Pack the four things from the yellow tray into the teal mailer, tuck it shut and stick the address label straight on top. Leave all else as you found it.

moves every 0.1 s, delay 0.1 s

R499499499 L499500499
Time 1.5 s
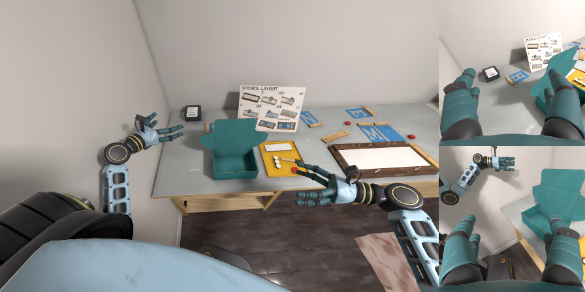C551 R563614304410528534540520590112t519434631i519566631m481566631r481434631e602603210 L443604362543524587588507454112t519566631i519434631m481434631r481566631e434621246

B502497502
B508491509
B516482518
B523474526
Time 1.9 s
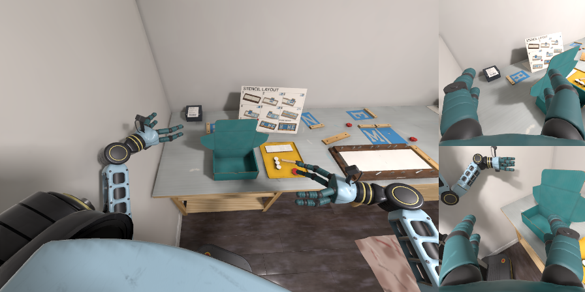C551 R564613304410529534540519590112t519434631i519566631m481566631r481434631e604603211 L444604363544524587588507454112t519566631i519434631m481434631r481566631e436621247

B530467533
B536461539
R502501501 B540456543
B542454546
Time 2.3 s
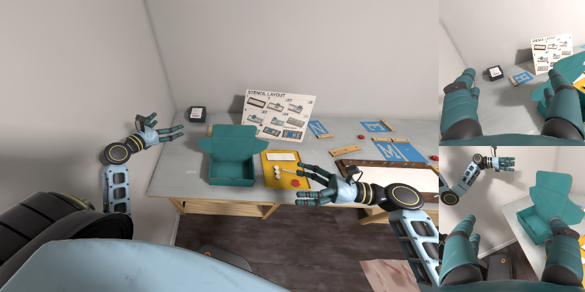C551 R563613304410528534540520590112t519434631i519566631m481566631r481434631e599603207 L443604362543524587588507454112t519566631i519434631m481434631r481566631e431621246

B543453547
B542454547
B540456544
B537460540
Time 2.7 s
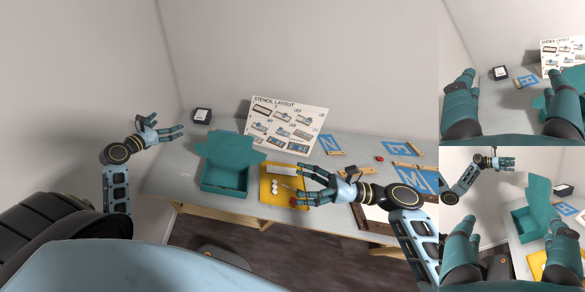C551 R563614304410528534540520590112t519434631i519566631m481566631r481434631e598603207 L443604362543524587588508454112t519566631i519434631m481434631r481566631e430621246

B531466534
B524473527
B517480520
B510489511
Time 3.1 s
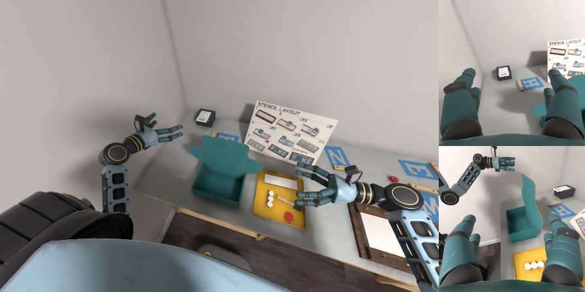C551 R562614304410528533540520590112t519434631i519566631m481566631r481434631e599602207 L442604362543524587588508454112t519566631i519434631m481434631r481566631e431621245

L497499498
hold
hold
hold
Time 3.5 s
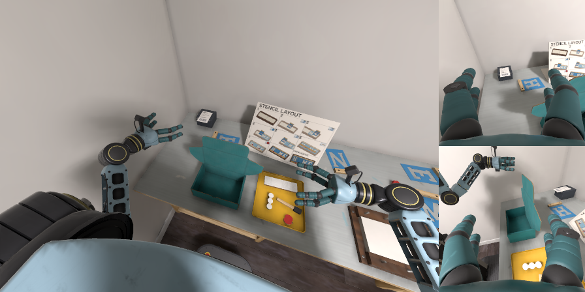C551 R563613304410528534540520590112t519434631i519566631m481566631r481434631e602603210 L443604362543524587588507454112t519566631i519434631m481434631r481566631e434621245

hold
hold
hold
hold
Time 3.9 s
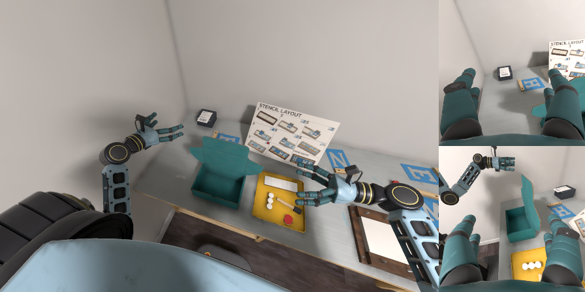C551 R563614304410528534540520590112t519434631i519566631m481566631r481434631e601603210 L443604362543524587588507454112t519566631i519434631m481434631r481566631e433621246

hold
hold
hold
hold
R499502499 L499502499
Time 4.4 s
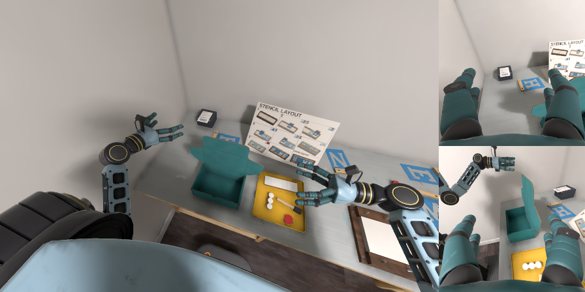C551 R563614304410528534540520590112t519434631i519566631m481566631r481434631e602603210 L443604362543524587588507454112t519566631i519434631m481434631r481566631e434621246

R499507499e500508500 L499507499e500508500
R499513499e500515500 L499514499e500515500
R499520499e500521500 L499520499e500522501
R500525499e500524500 L500525499e500524499
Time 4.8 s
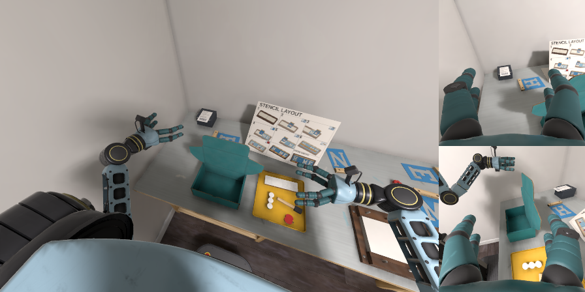C551 R563614304410528534540520590112t519434631i519566631m481566631r481434631e602603210 L443604362543524587588507454112t519566631i519434631m481434631r481566631e434621246

R500531499e499526500 L500530499e501525498
R499529499e499526500 L500529499e501525498
R499526499e499525500 L499526499e500525499
R499524499e500525500 L499524499e500524500
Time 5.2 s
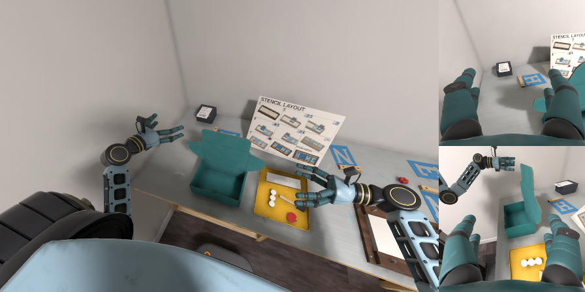C551 R563615304410528534540520590112t519434631i519566631m481566631r481434631e601603210 L443605362543524587588507454112t519566631i519434631m481434631r481566631e434621245

R499524499e500525500 L499525499e500524500
R500523499e500524500 L499524499e500525500
R500523499e500525500 L499524499e500525500
R500524499e500525500 L499524499e500525500
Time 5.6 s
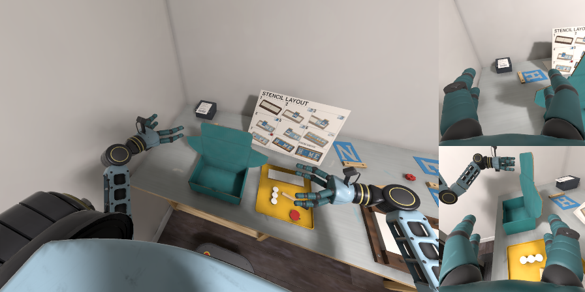C551 R563615304410528534540520590112t519434631i519566631m481566631r481434631e601603210 L443606362543524587588507454112t519566631i519434631m481434631r481566631e434621245

R499525499e500525500 L500524499e500525500
R499525499e500525500 L500524499e500525500
R499524499e500525500 L499524499e500525501
R499523499e501524501 L499523499e500525501
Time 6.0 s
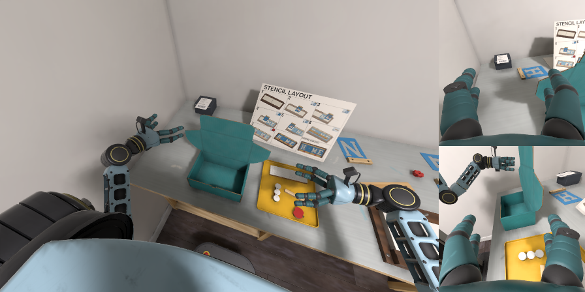C551 R563616304410528534540520590112t519434631i519566631m481566631r481434631e601604210 L443605362543524587588507454112t519566631i519434631m481434631r481566631e434622245

R499522499e501524501 L499523499e500525501
R500523500e500525501 L500524499e500525501
R500525500e500525501 L500525499e500525500
R500524499e500525500 L499524499e500525501
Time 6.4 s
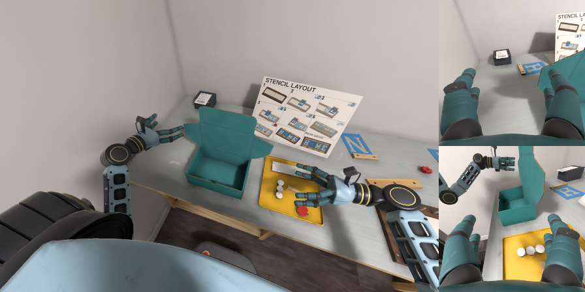C551 R563615304410528534540520590112t519434631i519566631m481566631r481434631e601604210 L443605362543524587588507454112t519566631i519434631m481434631r481566631e434622245

R499519499e501524500 L499520499e499525502
R499513499e501518500 L499513499e499520503
Le499511502
hold
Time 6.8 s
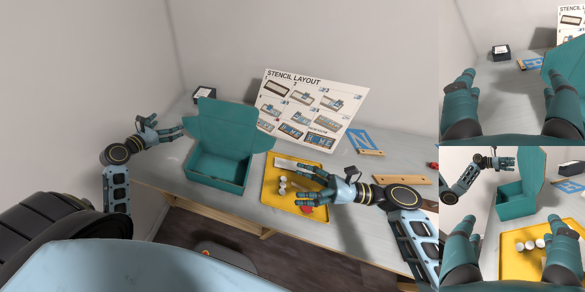C551 R563614304410528534540520590112t519434631i519566631m481566631r481434631e602603210 L443604362543524587588507454112t519566631i519434631m481434631r481566631e434621245

hold
hold
R507499522499497489500t500506500i500494500m500494500r500506500 L512496496489509500500t500494500i500506500m500506500r500494500
R514499544497494477500t500512500i500488500m500488500r500512500 L524493492478518500500t500488500i500512500m500512500r500488500
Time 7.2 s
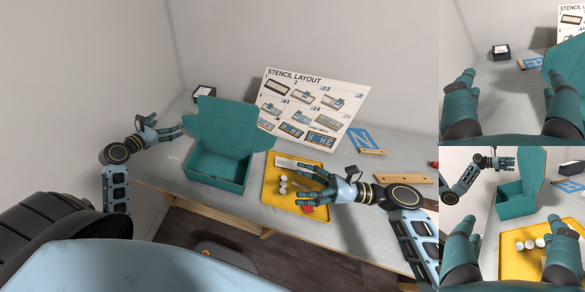C551 R563614304410529533540520590112t519434631i519566631m481566631r481434631e602603210 L443604362544525586588507453112t519566631i519434631m481434631r481566631e434621246

R518502558496492468500t500512500 L527495488471524503500t500488500i500512500m500512500r500488500
R518507558496492466500t500511500i500489500m500489500r500511500 L522501486470526506500t500489500i500511500m500511500r500489500
R517513553497492465500t500511500i500489500m500489500r500511500 L514504487474528510500t500489500i500511500m500511500r500489500
R515519547497492465500t500511500i500489500m500489500r500511500 L507504492479531513500t500489500i500511500m500511500r500489500
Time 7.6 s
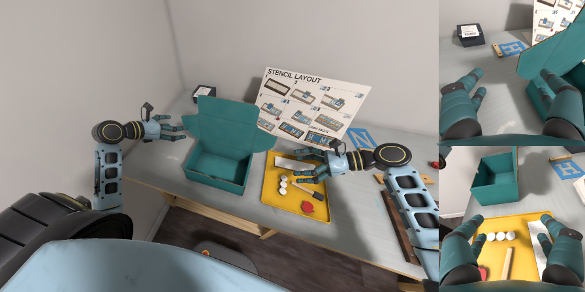C551 R570616323424561522535510593087t519449631i519553631m481553631r481447631e606597233 L453603357563552558571491430088t519551631i519447631m481447631r481553631e421618259

R512524539497493467500t500509500i500489500m500489500r500511500 L501499505490534513500t500489500i500511500m500511500r500489500
R510525531498494471500t500503500i500495500m500495500r500505500 L496494517500536512500t500489500i500511500m500511500r500489500
R506518519499497481500t500511499i500483499m500483499r500517499 L494486523511536507500t500489500i500511500m500511500r500489500
R503509508500499490500t500502500i500497500m500497500r500503500 L494480522518535502500t500488500i500511500m500511500r500489500e486468540
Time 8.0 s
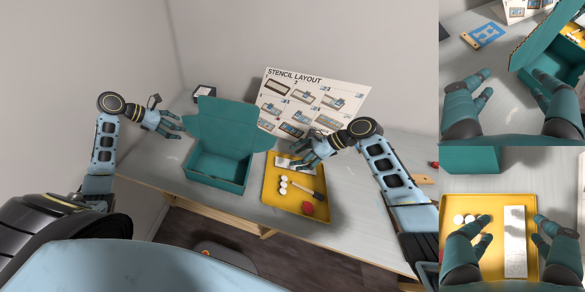C551 R575625337449585513528502596067t519458631i519542632m481542632r481458632e602589252 L454603359570567523538492408061t519538631i519460631m481460631r481540631e410609279

Rt500512499i500484498m500484498r500516498 L494475517523532498500t500488500i500512500m500512500r500488500e489473529
Rt500496500i500505500m500505500r500495500 L494475511524528496500t500492500i500512500m500512500r500488500
L496482505518519497500t500494500i500506500m500506500r500494500
Li500506500m500506500r500494500
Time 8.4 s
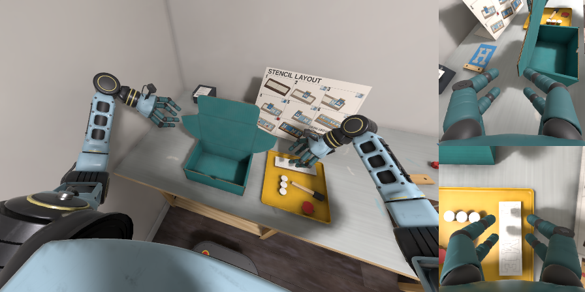C551 R575627338454588513528500596052t519465631i519533631m481533631r481467631e601588255 L452595365578561511500517402036t519525631i519473632m481473632r481527632e406599292

Lt500496499i500505499m500505499r500495499
Lt500493498i500511497m500511497r500489497
R500499499 Lt500499500i500502500m500502500r500498500
hold
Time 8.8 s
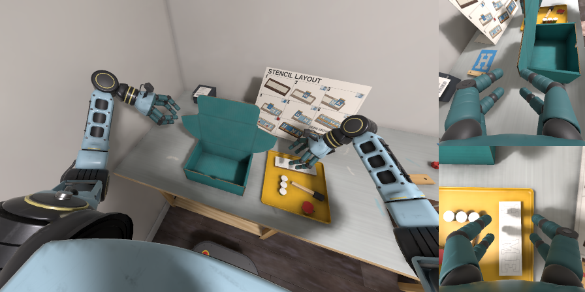C551 R575627338454588513528500596063t519460631i519540631m481540631r481460631e601588255 L452594366579561510495522403021t519519630i519481630m481481630r481519630e406598293

Lt500503501r500503501
R500499498
Li500499500m500499500
hold
L500499498
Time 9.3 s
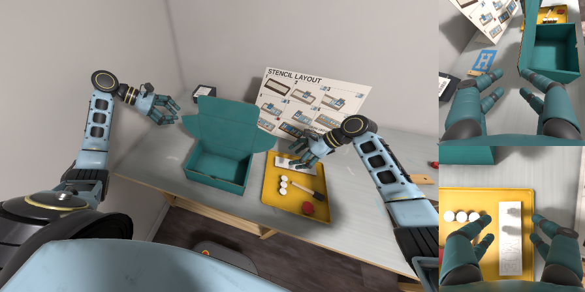C551 R575627338454588513528500596063t519460631i519540631m481540631r481460631e601588255 L452594365579561510496522403027t519522631i519478631m481478631r481522631e406598293

hold
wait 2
R501513499
R501525498
R501530498500499500500
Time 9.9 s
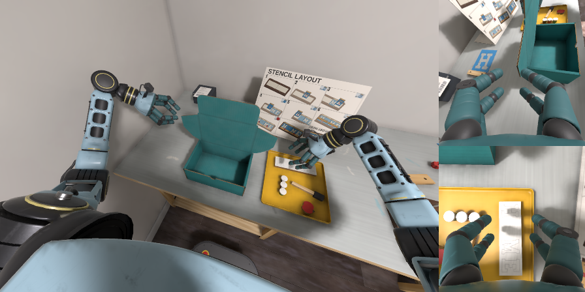C551 R575628338454588513528500596063t519460631i519540631m481540631r481460631e601588255 L452594365579561510496522403027t519522631i519478631m481478631r481522631e406598293

R501525498
R501519498
R501513498
R501510498m500501500
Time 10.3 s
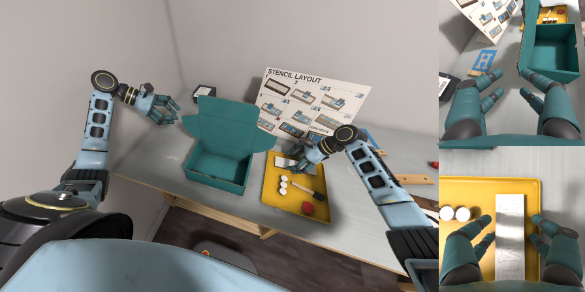C551 R575637338454588513527500596064t519460631i519540631m481539631r481460631e599591254 L452594365579561510496522403027t519522631i519478631m481478631r481522631e406598293

hold
R501510499 L503500501
R501510499500500500500
hold
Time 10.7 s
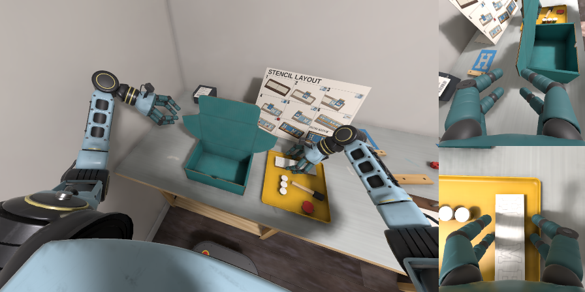C551 R576637339454588513527500596064t519460631i519540631m481540631r481460631e599591256 L452594366579560510496522403027t519522631i519478631m481478631r481522631e407598294

R501509498t500506500i500495500m500494501r500506501
R501504498t500512500i500489500m500489501r500512501
R501500498t500502500i500496500m500495501r500505501
R501499498t500509499i500485498m500480498r500519498
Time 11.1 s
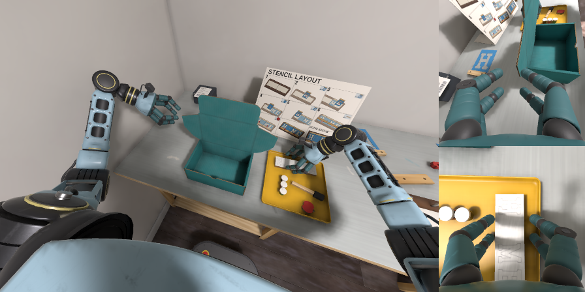C551 R576637339455588513527500596049t519468631i519533632m481537631r481463631e599591255 L452594366579560510496522403027t519522631i519478631m481478631r481522631e407598293

R500498498t500517496i500472492m500467492r500532492
R500489498t500525492i500464486m500460485r500539485
R500478498t500517495i500475490m500466488r500534488
R500470499t500489503i500517505m500497500r500504500
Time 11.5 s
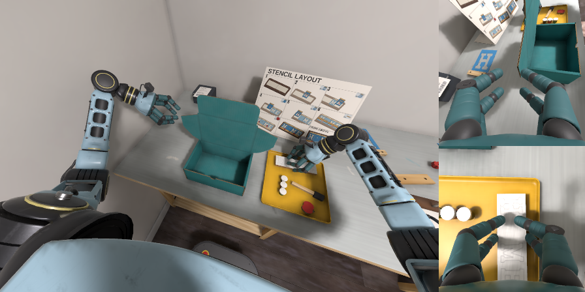C551 R576633338454588513527500596000t519489625i519503622m481531631r481469631e600590254 L452594365579561510496522403027t519522631i519478631m481478631r481522631e406598293

R500470499t500484506m500496500
R500479499r500505501
Rm500494500r500507500
Rt500498500m500493499r500508499
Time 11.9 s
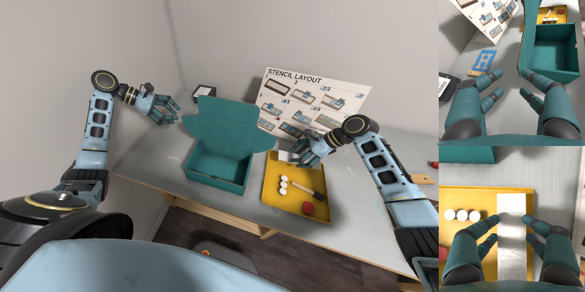C551 R576626338454588513527500596037t519473631i519526631m481532632r481468632e601588255 L452594365579561510496522403027t519522631i519478631m481478631r481522631e406598293

Rt500499500m500492499r500509499
Rm500491498
R498498496m500490498r500510498
R488489483
R477479469500501500500m500489498r500511498
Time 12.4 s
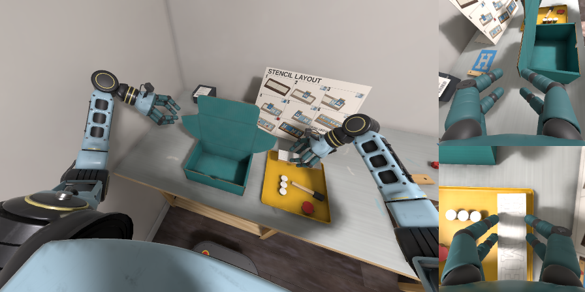C551 R575625338454588513527500596039t519472631i519528631m481532632r481468632e601588254 L452594365579561510496522403027t519522631i519478631m481478631r481522631e406598293

R468472458m500488498r500512498
R465470455500501501500r500512497
R462470456m500487497r500513497e511500480
R459472461499501501500m500486497
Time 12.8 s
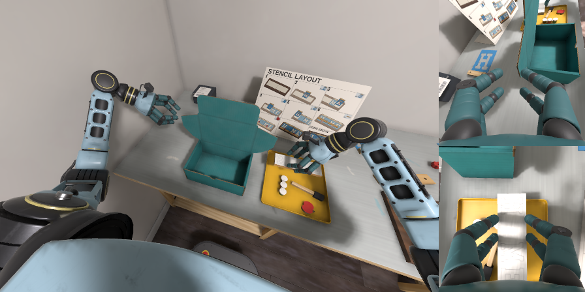C551 R566617325455588515529499596039t519472631i519528631m481532632r481468632e605590245 L452594365579560510496522403027t519522631i519478631m481478631r481522631e406598293

R452477472m500485497r500514497
R445483485m500485497r500515497
R440489501m500484497
R439494511499500501500r500516496
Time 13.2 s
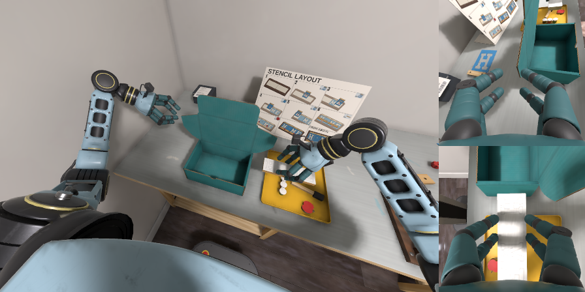C551 R546608315455588515530499595039t519472631i519528631m481532631r481469631e603591248 L452594366579561510496522403027t519522631i519478631m481478631r481522631e406598293

R440498517m500483496r500517496
R440499519m500482496
R440499519r500518496
R440498519501501501500m500481496
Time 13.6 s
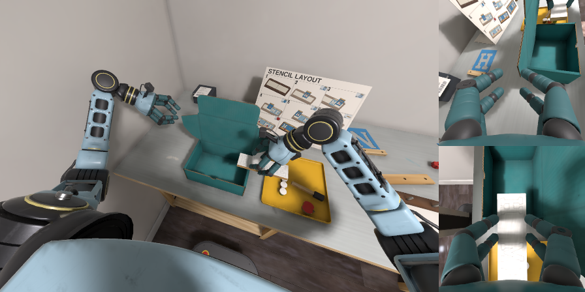C551 R524607321455588513530501595039t519472631i519528631m481532631r481469631e590592262 L452594365579561510496522403027t519522631i519478631m481478631r481522631e406598293

R440498520r500519495
R441501520m500480495
R447512517m500479495r500520495
R455526514
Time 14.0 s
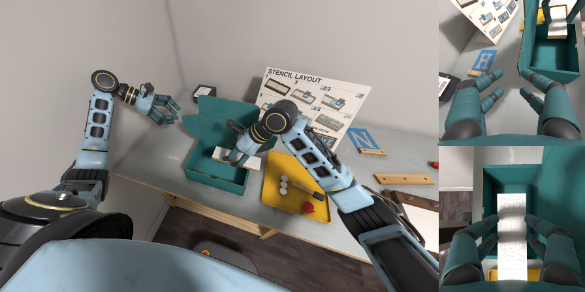C551 R503607329455588514530501595039t519472631i519528631m481532631r481469631e575590272 L452594365579561510496522403027t519522631i519478631m481478631r481522631e406598293

R471543509m500478495r500521495
R486553504m500477494
R496554501r500522494
R499548499m500476494
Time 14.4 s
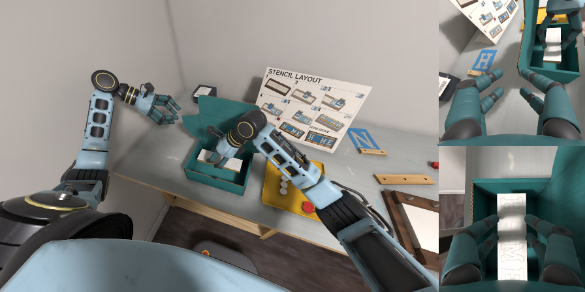C551 R492623332454588514530501595039t519472631i519528631m481531631r481469631e569595270 L452594365579561510496522403027t519522631i519478631m481478631r481522631e406598293

R500537499m500476493r500523494
R500527499m500475493
R500515499r500524494
Rm500474493r500525493
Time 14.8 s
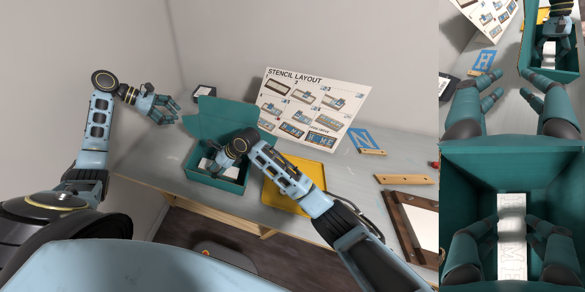C551 R492635332454588514530500595039t519472631i519528631m481531631r481469631e568598268 L452594365579561510496522403027t519522631i519478631m481478631r481522631e406598293

Rm500474492
Rm500473492r500526493
hold
Rt500493500i500507500m500479494r500520495
Rt500490500i500510500m500483495r500516496
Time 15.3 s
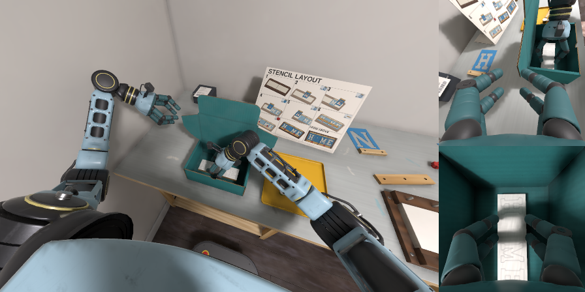C551 R492637332454588515531500595039t519472631i519528631m481531631r481469631e568599268 L452594365579561510496522403027t519522631i519478631m481478631r481522631e406598293

R501499499m500484495r500515496
Rm500485496r500514496
Rm500487496r500513496
Rm500488497r500512497
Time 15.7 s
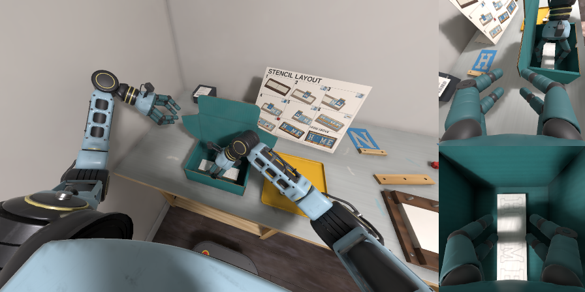C551 R492637332454588515531500595058t519463631i519537631m481531631r481468631e568599268 L452594365579561510496522403027t519522631i519478631m481478631r481522631e406598293

Rm500489497r500511497
Rm500490498r500510498
Rm500492498r500509498
Rm500493499r500507499
Rm500494499r500506499
Rm500495500r500505500
Rm500496500r500504500
Rm500497500r500503500
Rm500498500r500502500
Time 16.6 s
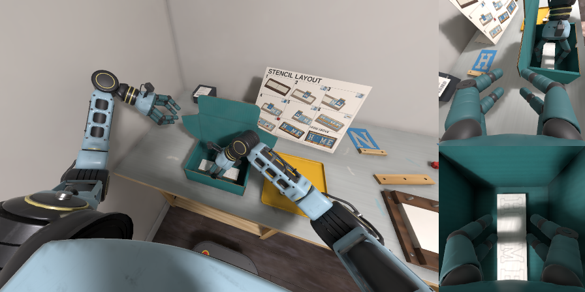C551 R492637332454588515531500595059t519462631i519538631m481532631r481467631e568599268 L452594365579561510496522403027t519522631i519478631m481478631r481522631e406598293

Rm500499500r500501500
R501496499m500500501
R501483499m500501500r500499500
R500466499m500502500e503487510
R500448498m500502500r500498500
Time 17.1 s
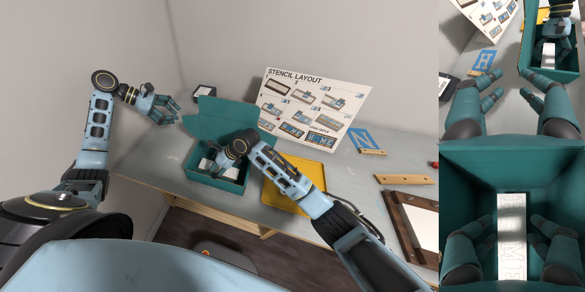C551 R492633332454588515531500595059t519462631i519538631m481534631r481467631e568598268 L452594365579561510496522403027t519522631i519478631m481478631r481522631e406598293

R503438497m500504500r500496500
R517442492500502500500
R534453486499503499500m500503500r500497500
R550472480499504499500
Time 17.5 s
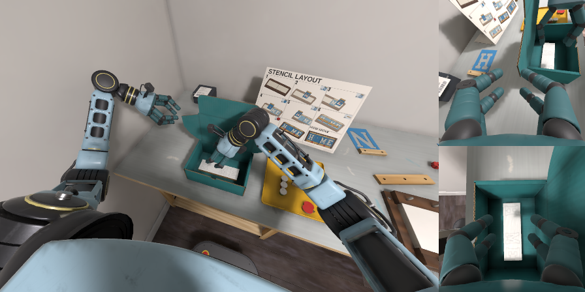C551 R495613331455588516532500595059t519462631i519538631m481537631r481464631e571592272 L452594365579560510496522403027t519522631i519478631m481478631r481522631e407598293

R561487476499505499500
R565497474499505499500
R567500473498505498500
R567501474498505498500
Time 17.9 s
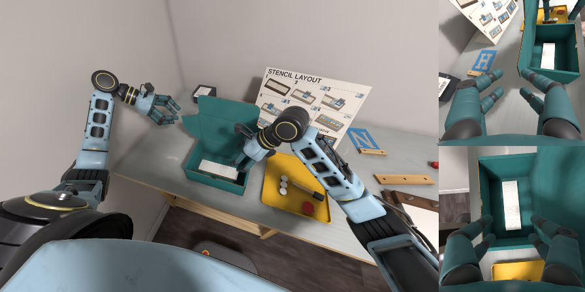C551 R516608323456588519538499592059t519462631i519538631m481538631r481463631e585593265 L452594365579560510496522403027t519522631i519478631m481478631r481522631e406598293

R567503474498506498500
R568507477498506498500
R568512480498506498500
R568518485499506498500
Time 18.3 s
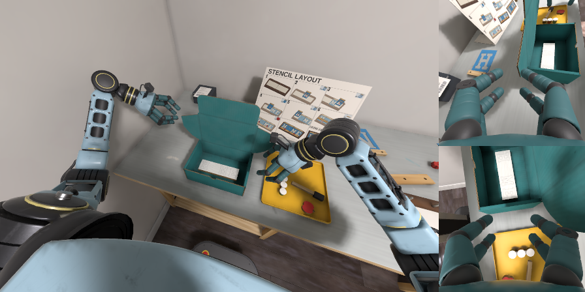C551 R544610314460589521546500589059t519462631i519538631m481538631r481463631e604593245 L452594366579560510496522403027t519522631i519478631m481478631r481522631e406598293

R567523489499505498500
R566527492499505498500
R562528494499505499500
R554525495499505499500e513488473
